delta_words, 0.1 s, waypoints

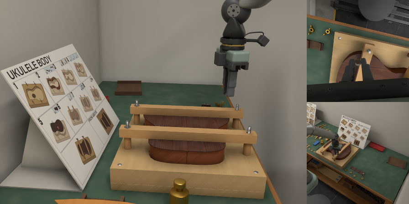R 218 242 862, 0 100 0, 22 0 -98, 15. Base. Camera 398, 0 31 95, 100 -1 0

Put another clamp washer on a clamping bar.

R right 3 up 6 near 87 ccw 3 close 6 B500500500
